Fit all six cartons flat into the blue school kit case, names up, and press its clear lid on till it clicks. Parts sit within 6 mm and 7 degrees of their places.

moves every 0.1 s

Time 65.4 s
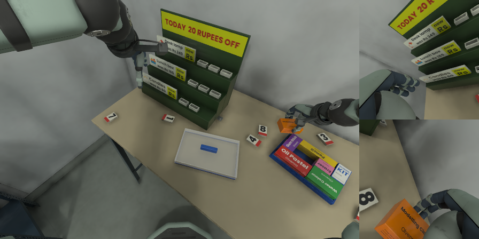C552 R603624338500600499514501599045t513509604i520566606m505566605r492535549e589520270 L472573346500600499504499400080t513510603i518411604m503411605r489410602e430512269

R506499477500520500500
R507499477500520500500
R507500477500520500500
R507500476500520500500
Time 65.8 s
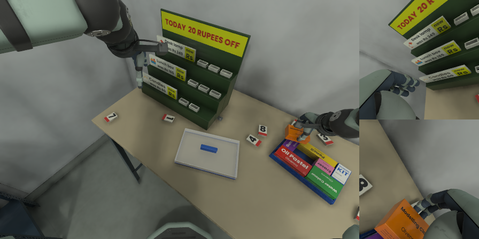C552 R606624329500600499542501591045t513509604i520566606m505566605r492535549e585517268 L472573346500600499504499400080t513510603i518411604m503411605r489410602e430512269

R507499476500520500500
R507499475500520500500
R507501474500520500500
R506504476500518500500
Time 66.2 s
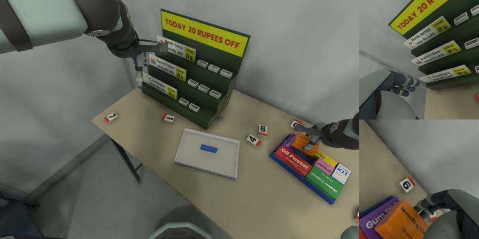C552 R609624319500600500566501575045t513509604i520566606m505566605r492535549e581514268 L472573346500600499504499400080t513510603i518411604m503411605r489410602e430512269

R506506480500516500500
R503504488499510499500
hold
hold
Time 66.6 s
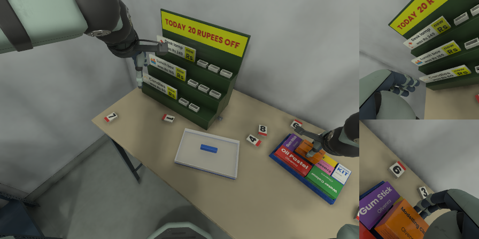C552 R611626314500600499577500564045t513509604i520566606m505566605r492535549e579514270 L472573346499600499504499400080t513510603i518411604m503411605r489410602e430512269

R499499499
hold
hold
R500498499501501505500
R501498498501501510500e513499488
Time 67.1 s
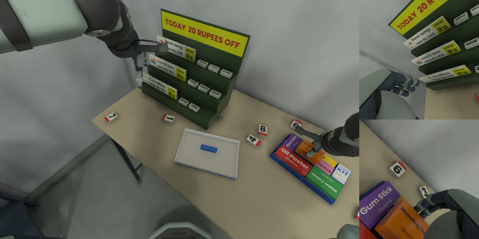C552 R611626314498600499577502564045t513509604i520566606m505566605r492535549e580514269 L472573346500600499504499400080t513510603i518411604m503411605r489410602e430512269

R503497498500501512500e509499491
R503498498500501511500e503500497
R501501499500501507500e500502503
R500504499e498504508
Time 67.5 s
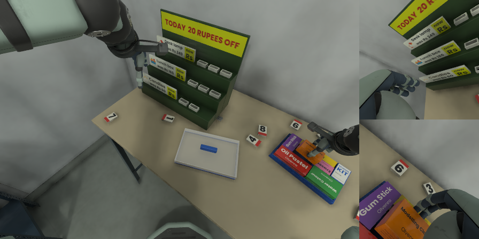C552 R611626314483599500577513562045t513509604i520566606m505566605r492535549e582514267 L472573346499600499504499400080t513510603i518411604m503411605r489410602e430512269

R501503499e499503507
R503501498500500499500e500502504
R500500498501499495500
R497501498501499491500
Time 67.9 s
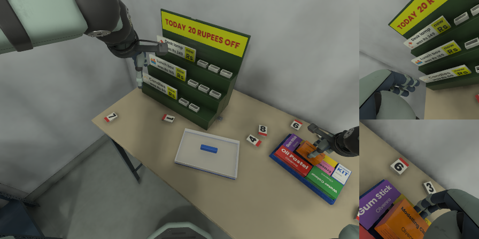C552 R612628314485599500577511563045t513509604i520566606m505566605r492535549e581515269 L472573346499600499504499400080t513510603i518411604m503411605r489410602e430512269

R494503499501499488500
R494505499501500488500
R495507499501500492500
R497508499
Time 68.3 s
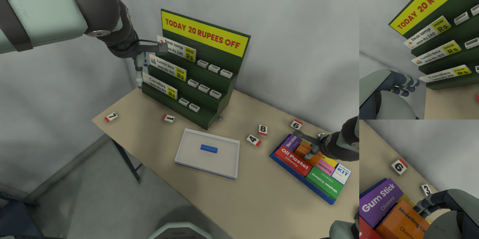C552 R611630314500600501577499563045t513509604i521566606m505566605r492535549e575517276 L472573346500600499504499400080t513510603i518411604m503411605r489410602e430512269

R498507498
R499504498
R500502498
hold
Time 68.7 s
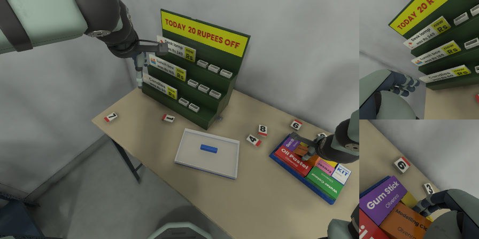C552 R611632314501600501577499563045t513509604i521566606m505566605r492535549e575518278 L472573346500600499504499400080t513510603i518411604m503411605r489410602e430512269

hold
hold
R499498499
R499496499501500501500
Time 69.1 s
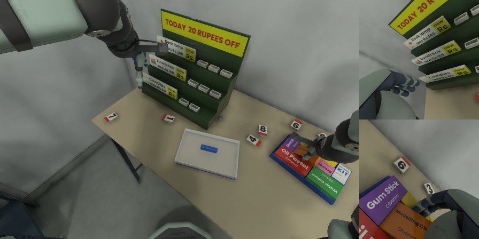C552 R611632314500600501577499563045t513509604i521566606m505566605r492535549e575518278 L472573346500600499504499400080t513510603i518411604m503411605r489410602e430512269

R500493498506500504500
R500492497511500509500
R501493497513500511500e530498474
R501494498513500511500e523501480
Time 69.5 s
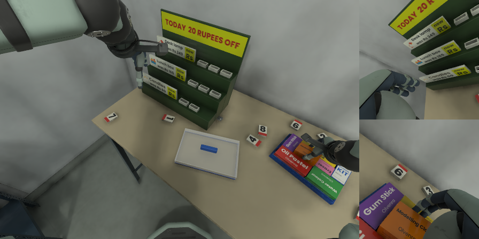C552 R611630314488598515578499563045t513509604i521566606m505566605r492535549e584517270 L472573346499600499504499400080t513510603i518411604m503411605r489410602e430512269

R500496499508500506500
R499497500503500502500
R498498500
hold
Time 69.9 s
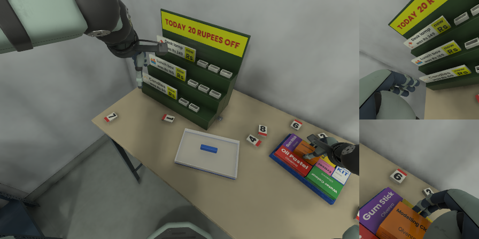C552 R611629314485597520578499563045t513509604i521566606m505566605r492535549e587517267 L472573346500600499504499400080t513510603i518411604m503411605r489410602e430512269

hold
hold
R501501497504500503500e509504498
R502502496508501506500e515508496
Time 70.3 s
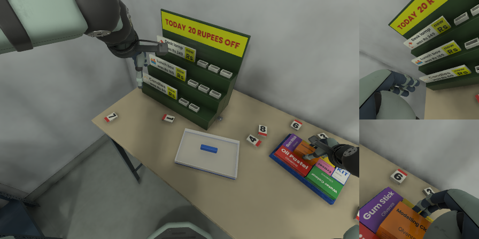C552 R611630313482595524578499563045t513509604i521566606m505566605r492535549e588518266 L472573346500600499504499400080t513510603i518411604m503411605r489410602e430512269

R502504496507501505500e512509501
R501505497e503507508
R499504499e498505511
R498502499e496503510
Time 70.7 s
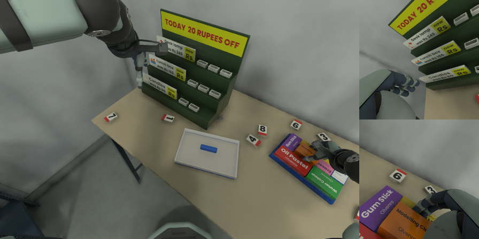C552 R611631313479594528578499562045t513509604i521566606m505566605r492535549e591520268 L472573346499600499504499400080t513510603i518411604m503411605r489410602e430512269

R498501499
hold
hold
hold
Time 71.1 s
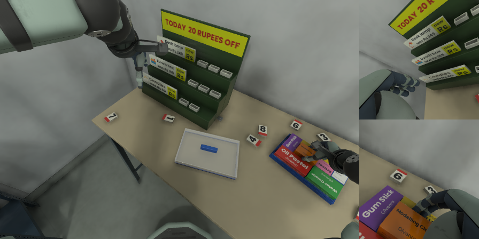C552 R611632313479594528578499562045t513509604i521566606m505566605r492535549e591521269 L472573346500600499504499400080t513510603i518411604m503411605r489410602e430512269

Rt500506500i499497499m500497499r500501500
Rt500502500i500499500m500499500r500501500
Rt500499500i500501500m500501500r500499500
R498498499r500499500
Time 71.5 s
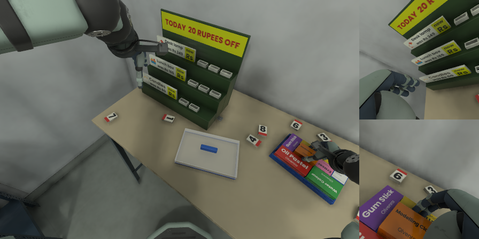C552 R611632313479594528578499562047t513507604i520567606m506567605r492535549e591521269 L472573346500600499504499400080t513510603i518411604m503411605r489410602e430512269

R494488501499499500500t500499500i500501500m500501500e484491504
R486479505499498499500t500501500i499498499r500499507e465484510
R470479513499495497500t500502500i499497500e452485517
R455486520498492495500t500506500m500498500r500500505
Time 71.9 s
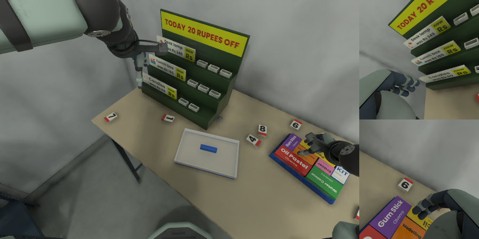C552 R603625317481595525575498566045t513508604i520565605m505568605r492534555e578516273 L471573346499600499504499400080t513510603i518411604m503411605r489410602e430512269

R447493524497490494500t500502500i500499500m500499500
R446498524497489494500t500504500i500497500m500496500
R445500520497488495500t500505500m500495500
R444500515497488494500
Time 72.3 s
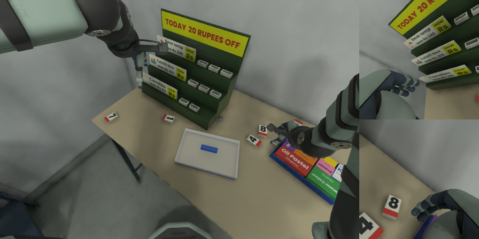C552 R581624326485597518563495578036t513514604i520562605m505563605r492534555e554515280 L472573346500600499504499400080t513510603i518411604m503411605r489410602e430512269

R443500509496488494500t500501500m500501500e442504500
R442501504495488494500t500504500i500497500m500499500e458500491
R442500498495488494500t500501500i501500500e473495485
R443500493495488494500t500501500i500499500m500499500e480494483
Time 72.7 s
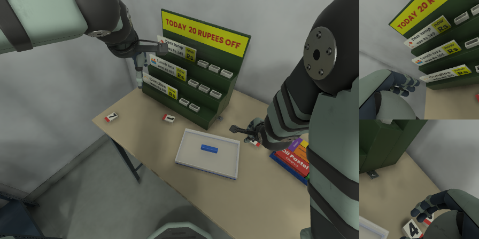C552 R557625328492599510548496588032t513516604i520561605m505562605r492534555e535515277 L472573346500600499504499400080t513510603i518411604m503411605r489410602e430512269

R444499488495488495500t500501500i500501500e484494484
R445500484495488495500e488495486
R448501482495490495500e493497491
R452502483496491496500e498500497
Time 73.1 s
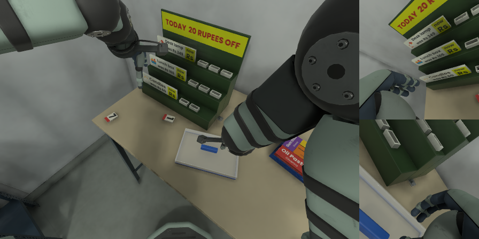C552 R535625321498600502534499594032t513517604i520561605m505562605r492534555e529513271 L472573346500600499504499400080t513510603i518411604m503411605r489410602e430512269

R462503488497493498500e500502503
R474504491497495499500e500504507
R487503495498497499500e500503507
R496501497e501502504
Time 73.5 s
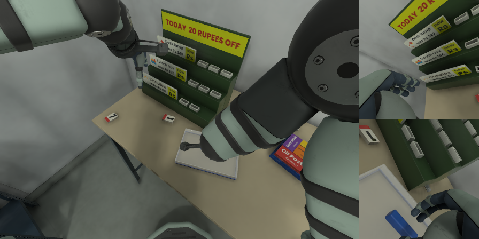C552 R525626318501600498528501596032t513517604i520561605m505562605r492534555e529514272 L472573346500600499504499400080t513510603i518411604m503411605r489410602e430512269

hold
R500500499
Rt500501500i500498500m500499500
R500505502501500500500t500505500i500494500m500496500e504506511
R500510504e507511521
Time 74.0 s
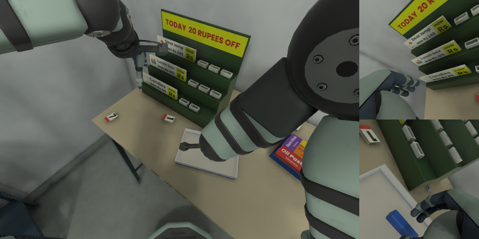C552 R525627319501600499528501596029t513518604i520559606m505561605r492534555e529514274 L472573346500600499504499400080t513510603i518411604m503411605r489410602e430512269

R500515503501500501500t500504500i500494500m500496500e508514525
R501515501t500504500i500494500m500496500e507515523
R501509499t500504500i500494500m500496500e505510514
Rt499504500i500494500m500496500
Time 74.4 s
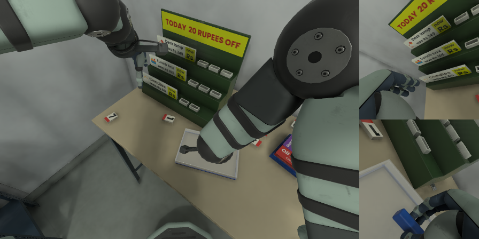C552 R525633320500600500528500596017t513524604i520551606m505555605r492534555e532519282 L472573346500600499504499400080t513510603i518411604m503411605r489410602e430512269

Rt499504500i500494500m500496500
R500500498t500504500i500499499m500496500
Rt500499500m500496500
Rm500495500
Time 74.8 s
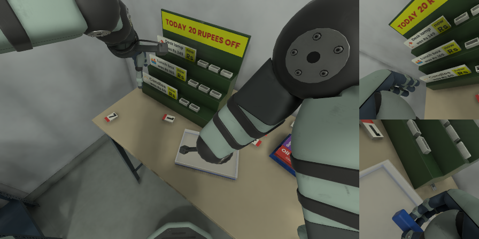C552 R525633320500600500528500596012t513525605i520550606m505551605r492534555e532520282 L472573346500600499504499400080t513510603i518411604m503411605r489410602e430512269

Rm500495500
Rt500505499i500499500m500499500
Rt501515496i499495499m500497498r500500499
R501500499t502522492i498492497m499494496r500500497
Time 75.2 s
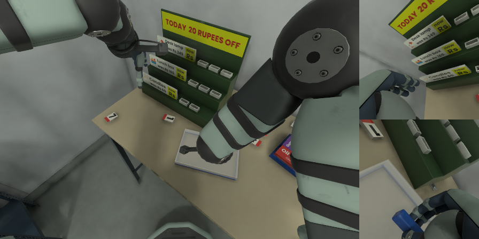C552 R525633320500600500528500596010t513527604i520549605m506549605r492534554e532520282 L472573346500600499504499400080t513510603i518411604m503411605r489410602e430512269

Rt502522492i498490496m499491495
Rm499490495
Rr500500498
Rr500500498
R500492499i498490496r500500498
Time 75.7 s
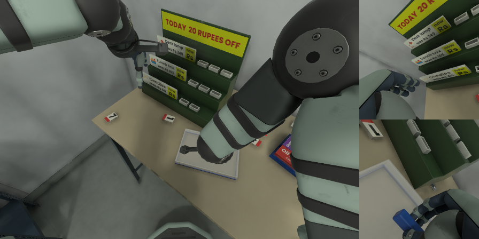C552 R525633320500600500528500596009t512528604i520549605m505549605r492534551e532520282 L472573346500600499504499400080t513510603i518411604m503411605r489410602e430512269

R500479499
R500466499r500500498
R501458498
R501459498
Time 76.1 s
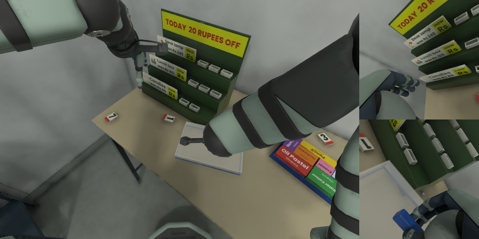C552 R525618320500600500528500596009t512528604i519549605m505549605r492534549e538511273 L472573346500600499504499400080t513510603i518411604m503411605r489410602e430512269

R500466499r499501499e521485478
R500478500e517493490
Re509498498
Rr500501499
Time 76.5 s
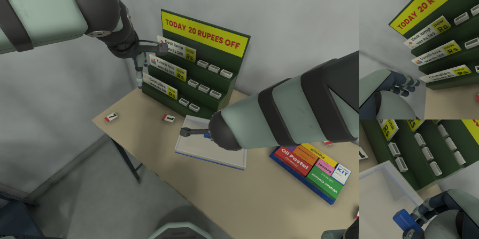C552 R525611320500600500528500596009t512528604i519549605m505549605r491535548e545507266 L472573346500600499504499400080t513510603i518411604m503411605r489410602e430512269

hold
hold
R500484498500501500500e514498497
R500469499500502499500e529497493
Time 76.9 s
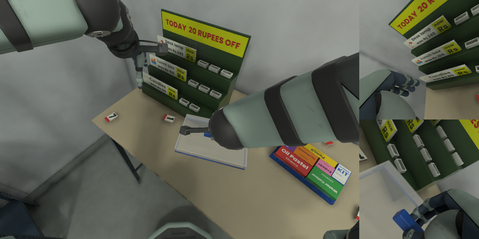C552 R525607320500600500529501596009t512528604i519549605m505549605r491536547e548507266 L472573346500600499504499400080t513510603i518411604m503411605r489410602e430512269

R503455500501503500500e540497490
R508450500501503500500e543499490
R520451502500503500500e549504493
R533459504500504500500e552511498
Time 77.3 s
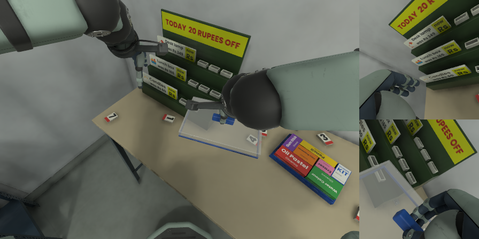C552 R531588321500600500533500594009t512528604i519549605m505549605r491536547e566506262 L472573346500600499504499400080t513510603i518411604m503411605r489410602e430512269

R545476508500504500500e551516501
R553491511500504500500e545517499
R554498515500504499500e538517497
R552499520501504499500
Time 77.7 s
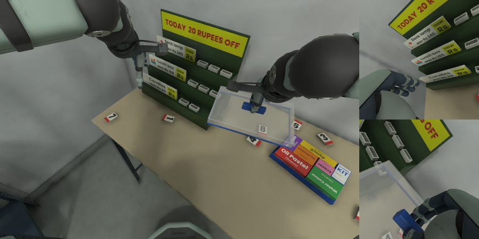C552 R552584326500600499538501592009t512528604i519549605m505549605r491536547e585513260 L472573346500600499504499400080t513510603i518411604m503411605r489410602e430512269

R548500525501505500500
R544504529500505500500
R538517529500504499500
R531531525501504499500
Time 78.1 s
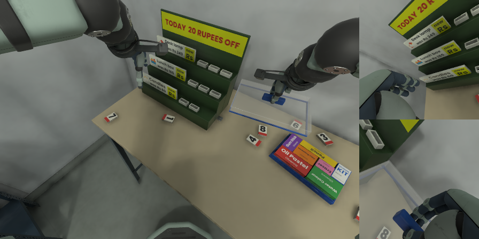C552 R570589338500600499544501590009t512528604i519549605m505549605r491536547e594520263 L472573346500600499504499400080t513510603i518411604m503411605r489410602e430512269

R520544517501504500500
R511550509501504500500
R503551503500503500500e503521525
R500546500500503500500e500519524
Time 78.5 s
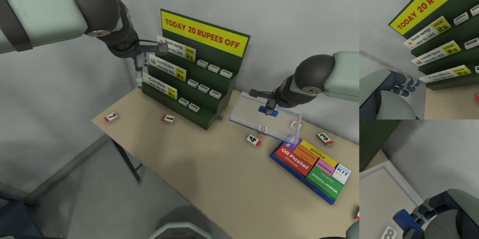C552 R575610342500600499549501587009t512528604i519549605m505549605r491536547e596528272 L472573346500600499504499400080t513510603i518411604m503411605r489410602e430512269

R498537499e496512520
R498527499501502500500e494507515
R498514499e496504509
R499504498
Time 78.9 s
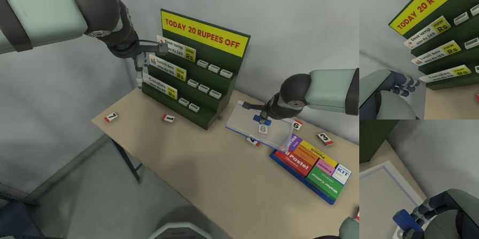C552 R575620342500600500551500586009t512528604i519549605m505549605r491536547e595532278 L472573346500600499504499400080t513510603i518411604m503411605r489410602e430512269

hold
hold
hold
hold
R499498500t501520493i499489496
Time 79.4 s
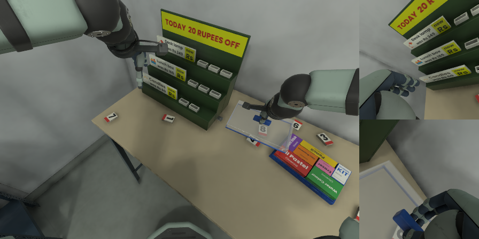C552 R575620342500600500551500586009t512528604i519549605m505549605r491536547e595532278 L472573346500600499504499400080t513510603i518411604m503411605r489410602e430512269

R498498500
R498498499
hold
hold
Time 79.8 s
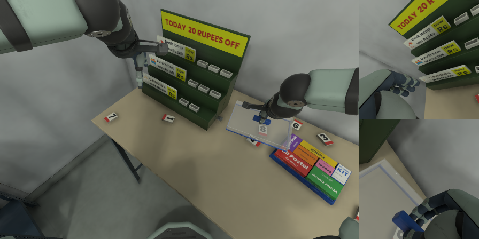C552 R574620342500600500551500586009t511527605i520548605m505549605r491536547e595532278 L472573346500600499504499400080t513510603i518411604m503411605r489410602e430512269

hold
B500500496
B500500483
B500500466
Rt503521492i498491496 B500500449
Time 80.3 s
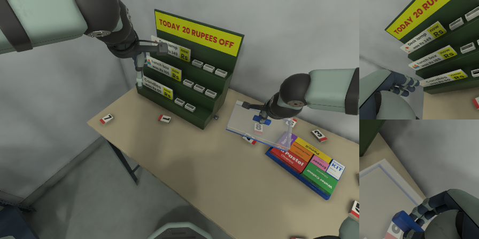C552 R575620342500600500551500586009t511527605i520548605m505549605r491536547e595532278 L472573346500600499504499400080t513510603i518411604m503411605r489410602e430512269

B500500438
B500501432
B500501433
B500500438
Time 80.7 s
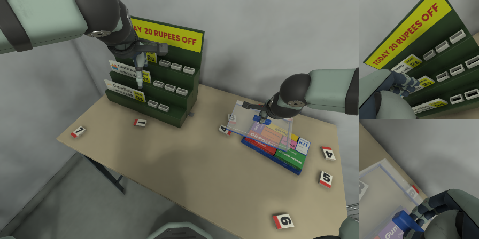C552 R574620342500600500551500586009t511527604i520548605m505549605r491536547e594532278 L472573346499600499504499400080t513510603i518411604m503411605r489410602e429512269

B500500449
B500500465
B500500483
hold
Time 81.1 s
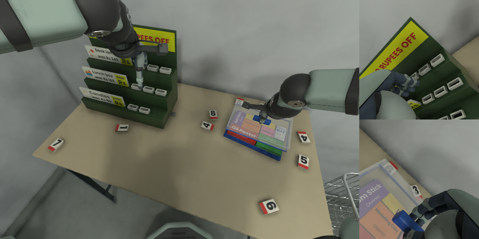C552 R574620342500600500551500586009t511527604i520548605m505549605r491536547e594532279 L472573346499600499504499400080t513510603i518411604m503411605r489410602e429512269

Rt504521492
hold
hold
hold
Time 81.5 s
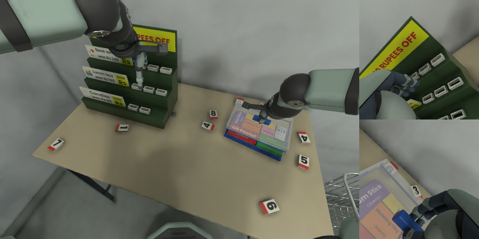C552 R574620342500600500551500586009t512527604i520548605m505549605r491536547e595532278 L472573346500600499504499400080t513510603i518411604m503411605r489410602e430512269

R502503496499503500500
R504506494497505501500
R503507495
R500506497
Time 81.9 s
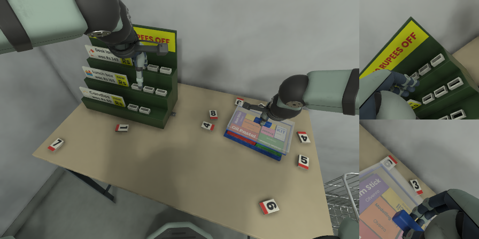C552 R576622341499600497555503584009t512527604i520548605m505549605r491536547e594532279 L472573346500600499504499400080t513510603i518411604m503411605r489410602e430512269

R499503498
hold
hold
R499501499
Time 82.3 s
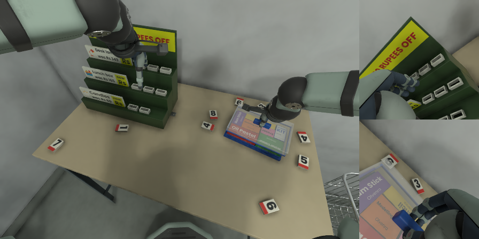C552 R576624341499600497555503584009t512527604i520548605m505549605r491536547e594533280 L472573346500600499504499400080t513510603i518411604m503411605r489410602e430512269

R499503499
hold
hold
R499503499
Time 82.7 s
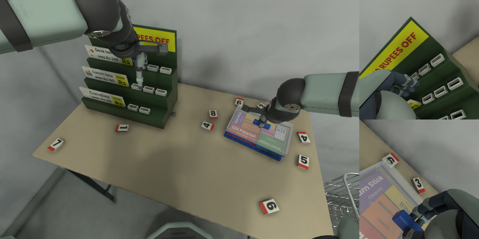C552 R576625341499600497555503584009t512527604i520548605m505549605r491536547e594533280 L472573346500600499504499400080t513510603i518411604m503411605r489410602e430512269

R499507499
R500509499
R499507499
R499506499
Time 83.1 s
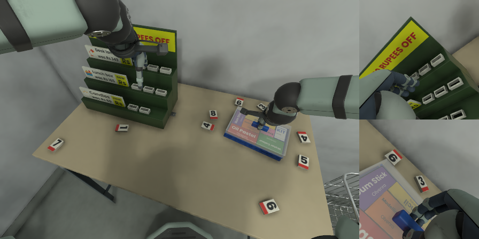C552 R576629341499600497555503584009t512527604i520548605m505549605r491536547e594535282 L472573346500600499504499400080t513510603i518411604m503411605r489410602e430512269

R499504498
R500502498
hold
R499499499t504521492i497489496
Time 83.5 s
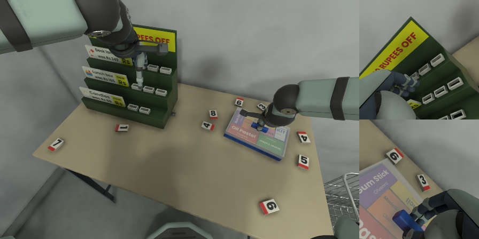C552 R576630340499600497555503584009t512527604i520548605m505549605r491536547e594536283 L472573346500600499504499400080t513510603i518411604m503411605r489410602e430512269

hold
R499499499
R499502499
R500505499
R500507499
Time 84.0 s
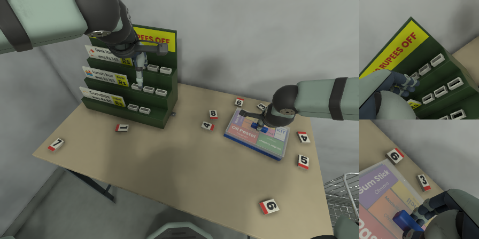C552 R576630341499600498554502584009t512527605i519548605m505549605r491536547e594536283 L472573346500600499504499400080t513510603i518411604m503411605r489410602e430512269

R500509499500500500500
R500512499
R500514499
R500516498t503522492i499491497
